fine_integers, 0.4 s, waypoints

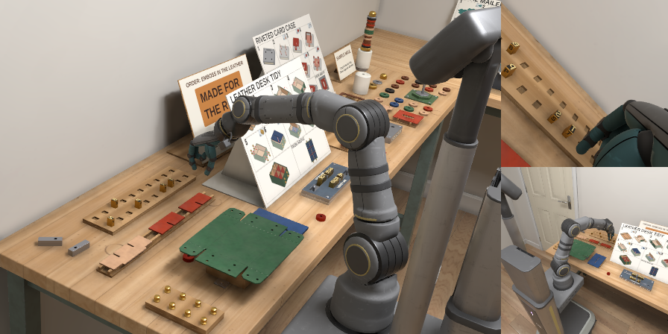R 550 -119 94, 1 -1 -100, 100 -5 1, 14, tips 13 21 104, 13 58 105, 5 36 62. Base. Camera -196 1185 887, 38 -80 -46, -87 -48 12
55006,-11879,9410,22659,21567,5,1403,1271,2061,10444,1282,5804,10523,538,3643,6212,0,0,0

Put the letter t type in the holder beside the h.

63281,-12300,5784,22663,21576,107,1392,1271,2070,10445,1240,5805,10513,534,3642,6201,10,17,-2
